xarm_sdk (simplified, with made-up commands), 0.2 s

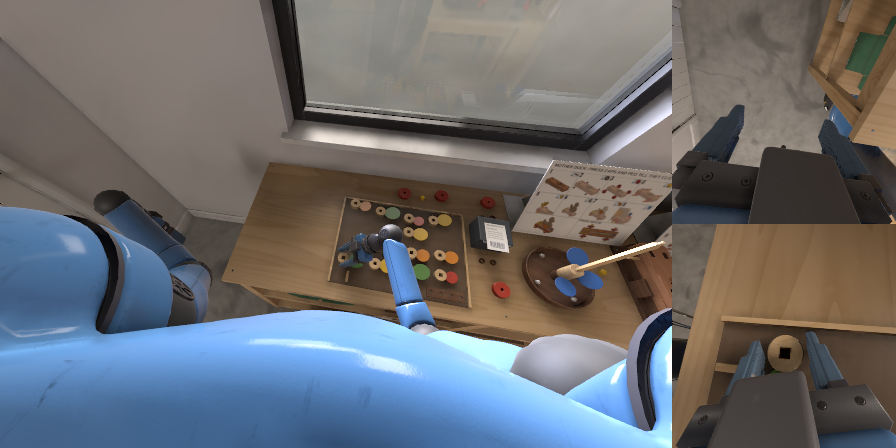R 396 27 829, -15 65 -74, 98 22 0, 53. L 341 659 917, 0 0 -100, 0 -100 0, 94. Base. Camera 94 10 1650, 47 7 -88, 15 -99 0
right.set_servo_cartesian([395.6, 26.5, 829.3, -179.8, -42.1, 102.5])
right.set_gripper_position(479)
left.set_servo_cartesian([340.9, 658.7, 917.5, 180.0, 0.0, 0.0])
left.set_gripper_position(850)
base.move(0.0, 0.0, 0.0)

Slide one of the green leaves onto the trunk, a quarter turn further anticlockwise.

right.set_servo_cartesian([395.8, 26.7, 829.3, -180.4, -42.1, 103.0])
right.set_gripper_position(117)
left.set_servo_cartesian([340.9, 658.7, 917.4, 180.0, 0.0, 0.0])
base.move(0.0, 0.1, 0.0)
